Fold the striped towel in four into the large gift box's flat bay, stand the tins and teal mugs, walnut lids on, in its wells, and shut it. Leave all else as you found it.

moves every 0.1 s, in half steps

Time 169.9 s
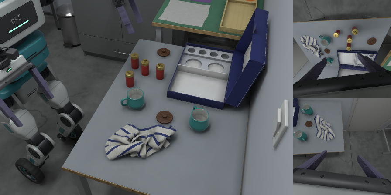C547 R407673397536591479450500413128e316629379 L486665510538588471522522595128e427604597

L464412434465484485500
L457410434463486486500e473484511
L447408435460488489500
L440406438457492491500
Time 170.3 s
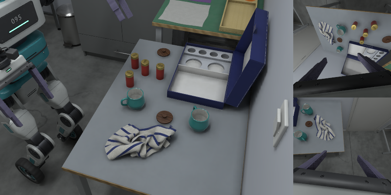C547 R407673397536591479450500413128e316630379 L476645495550572453516546588128e421599599

L437400448451494491500
L471406477449498488500
L539444523462500482500e492556563
L599500561481500480500e509578562
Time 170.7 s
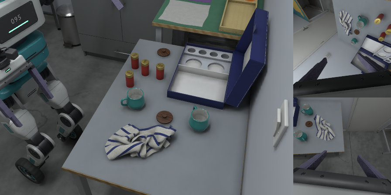C547 R406673397537591479450500413128e316630379 L472627491558548434520570568128e416604608

L620542578495500478500e517592556
R500500500500502500500 L614572580504500479500e518600547
R499500498 L600594576509500480500e514606540
L584616566512500480500e512610531
